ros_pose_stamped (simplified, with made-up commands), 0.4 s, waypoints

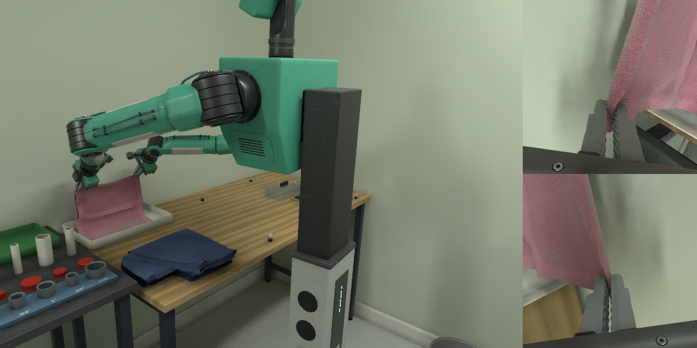R 856 -93 203, 70 -4 -71, 71 -3 70, 4. L 872 172 203, 71 -7 -70, -70 2 -71, 8. Base. Camera -574 985 702, 55 -79 -27, -81 -58 3
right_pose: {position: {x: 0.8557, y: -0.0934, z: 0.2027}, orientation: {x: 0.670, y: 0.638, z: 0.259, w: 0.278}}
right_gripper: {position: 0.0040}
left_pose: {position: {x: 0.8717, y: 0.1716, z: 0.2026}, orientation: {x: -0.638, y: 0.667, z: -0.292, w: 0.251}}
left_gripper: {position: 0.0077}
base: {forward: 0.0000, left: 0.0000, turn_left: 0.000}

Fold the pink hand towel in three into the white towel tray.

right_pose: {position: {x: 0.8595, y: -0.0948, z: 0.2112}, orientation: {x: 0.658, y: 0.649, z: 0.253, w: 0.287}}
right_gripper: {position: 0.0015}
left_pose: {position: {x: 0.8693, y: 0.1710, z: 0.2012}, orientation: {x: -0.652, y: 0.654, z: -0.300, w: 0.241}}
left_gripper: {position: 0.0052}
base: {forward: 0.0000, left: 0.0002, turn_left: 0.000}
